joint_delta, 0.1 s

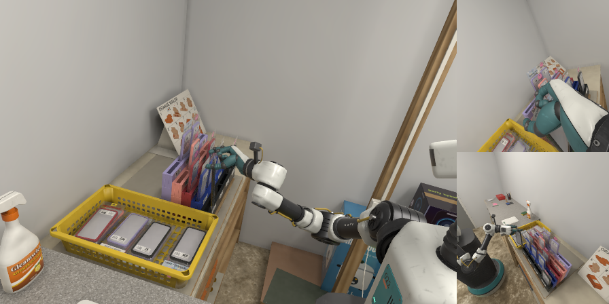R joints 12 46 126 -9 -73 117, 516 -432 1165, 92 7 -38, 16 -97 21, 40, tips 14 19 123, 21 42 63, 4 104 126, -10 38 59, -21 38 54. Torso joints 341. Base. Camera 368 437 1650, 9 -89 -45, -98 -17 13

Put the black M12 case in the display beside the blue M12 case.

R490487438395530578485t500509499i500500500m500492501r500500500l501500500 B500500500
